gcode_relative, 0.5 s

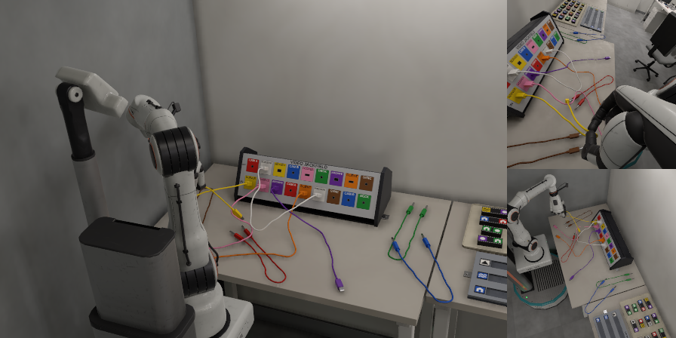R 410 189 181, 30 21 -93, -27 -92 -29, 0, tips 25 56 155, 27 74 157, 9 64 89, -14 61 80, -31 59 72. Base. Camera -1021 -693 1178, 79 36 -50, 38 -92 -7

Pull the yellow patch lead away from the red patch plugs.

G91 G1 X49.9 Y5.1 Z59.2 A2.1 B-0.7 C16.8 S0.4
